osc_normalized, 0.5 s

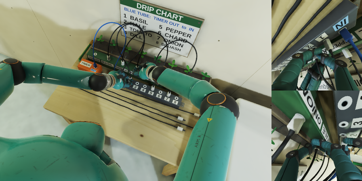R 611 28 801, 45 55 -70, -88 37 -28, 0, tips 0 -8 144, 12 -5 141, -12 13 146. L 542 62 778, 67 -26 -70, 61 73 31, 0, tips 0 7 144, 12 5 142, -12 -14 148. Base. Camera 91 -140 1567, 45 15 -88, 38 -92 3

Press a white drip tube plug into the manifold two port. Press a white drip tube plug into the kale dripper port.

[0.000, 0.000, 0.000, 0.000, 0.000, 0.000, 1.00, 0.000, 0.000, 0.000, 0.000, 0.000, 0.000, 0.000, 0.000, 0.000, 0.009, 0.016, -0.038, 0.000, 0.002, -0.137, 1.00, 0.000, 0.000, 0.000, 0.000, 0.000, 0.000, 0.000, 0.000, 0.000, 0.000, 0.000, 0.000]
